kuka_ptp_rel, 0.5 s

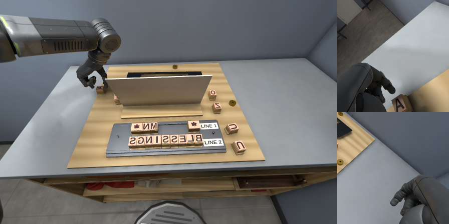R joints 143 85 -89 110 99 -95 19, 389 -402 1106, 0 0 -100, 99 17 0, 25, tips 15 19 124, 15 75 125, 7 43 74, -10 40 66, -22 39 59. L joints 126 36 -129 82 90 -99 135, 553 355 909, 0 0 -100, 14 -99 0, 25, tips 15 -19 125, 15 -75 126, 6 -44 74, -10 -40 66, -21 -39 60. Torso joints 194. Base. Head 7 42. Camera 148 9 1272, 63 9 -77, 12 -99 -2

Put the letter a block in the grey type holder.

R: GRIP(25.3)
L: PTP_REL {A1 -1.25, A2 0.08, A3 -0.07, A4 0.22, A5 -0.80, A6 1.00, A7 0.36}
L: GRIP(19.8)
L: SET_thumb({thumb_x -0.1, thumb_y -3.8, thumb_z 0.0})
L: SET_index({index_x 0.3, index_y 3.8, index_z 0.1})
L: SET_ring({ring_x 1.1, ring_y 0.1, ring_z 0.3})
L: SET_little({little_x 0.7, little_y 0.0, little_z 0.0})
